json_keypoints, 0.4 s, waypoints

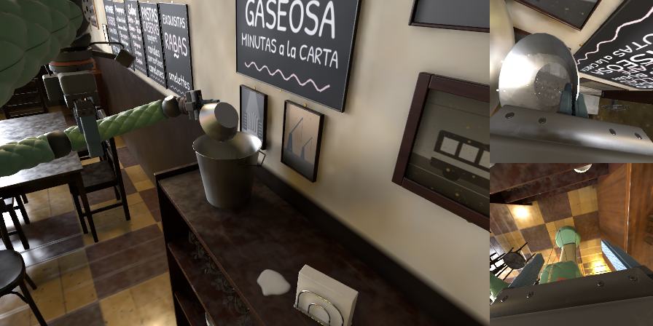R 508 -191 547, 0 0 -100, 0 -100 0, 110. L 1003 283 398, 55 -81 20, -2 23 97, 3. Camera 465 -789 780, 47 75 -47, 85 -53 0
{"right": {"points": [508.6, -191.1, 666.7, 508.5, -126.2, 546.6, 508.4, -256.2, 546.8]}, "left": {"points": [936.5, 380.5, 374.2, 1002.3, 285.8, 409.2, 1002.7, 280.6, 387.1]}}

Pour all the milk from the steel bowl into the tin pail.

{"right": {"points": [508.8, -191.1, 666.3, 508.8, -126.2, 546.2, 508.7, -256.2, 546.3]}, "left": {"points": [931.9, 387.9, 353.9, 998.4, 301.7, 405.4, 999.6, 294.0, 387.0]}}
